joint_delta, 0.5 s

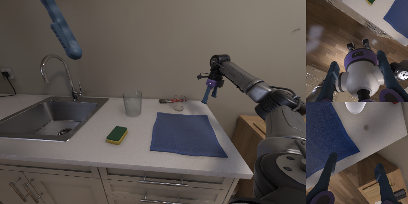R joints 75 83 -52 62 -104 105 -24, 395 -733 132, 7 -5 -100, 1 -100 5, 100. L joints 157 2 -106 73 -23 102 -112, 307 -32 416, 0 0 -100, 0 -100 0, 100. Torso joints 212. Camera 110 -59 423, 69 -58 -44, -64 -77 0

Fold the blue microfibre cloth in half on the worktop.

R444483477448527462504437 L501501500501500500500500
